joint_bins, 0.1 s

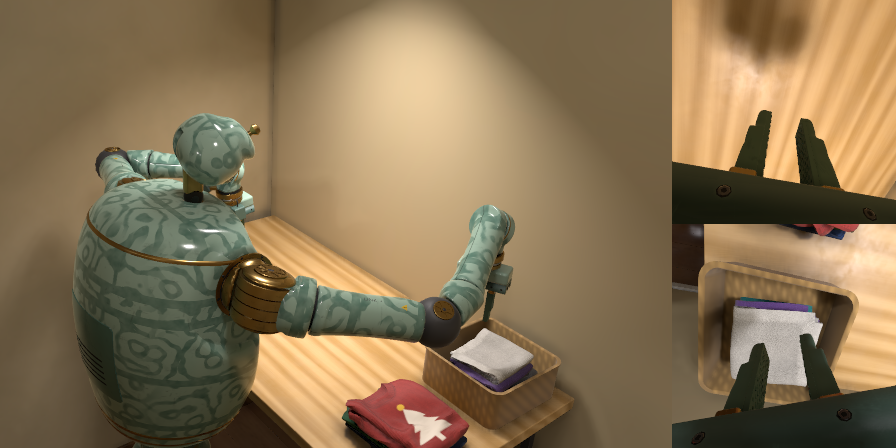R joints 83 38 -55 71 125 -142 59, 583 -322 228, 0 0 -100, -38 92 0, 30. L joints 75 79 -67 129 114 -106 -8, 391 347 182, 14 1 -99, 99 -1 14, 24. Torso joints 319. Base. Camera -548 -1109 1041, 60 68 -42, 76 -64 6

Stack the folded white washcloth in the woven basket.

128 128 129 127 128 128 127 69 128 128 128 128 128 128 128 56 128 128 128 128
